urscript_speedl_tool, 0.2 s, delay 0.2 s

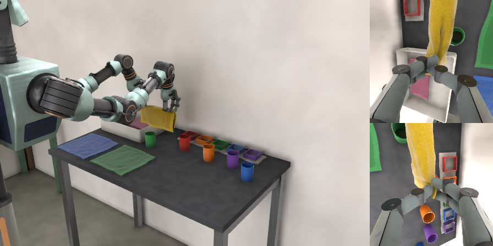R -65 623 1671, 12 92 38, 57 -38 73, 0, tips 0 -6 142, 12 7 146, -12 12 144. L -210 623 1782, 33 92 20, -57 37 -74, 0, tips 0 -1 141, 12 4 145, -12 -12 144. Base. Camera 844, 0 38 92, 100 1 0

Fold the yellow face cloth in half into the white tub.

speedl(in_tool([0.001, -0.001, -0.001, 0.00, 0.00, 0.00]), a=5) # right
rq_move(255) # right
set_thumb([0.000, 0.000, 0.000]) # right
set_index([0.000, 0.000, 0.000]) # right
set_middle([0.000, 0.000, 0.000]) # right
speedl(in_tool([-0.001, 0.001, -0.001, 0.00, 0.00, 0.00]), a=5) # left
rq_move(255) # left
set_thumb([0.000, 0.000, 0.000]) # left
set_index([0.000, 0.000, 0.000]) # left
set_middle([0.000, 0.000, 0.000]) # left
set_base([0.118, 0.269, -0.01])
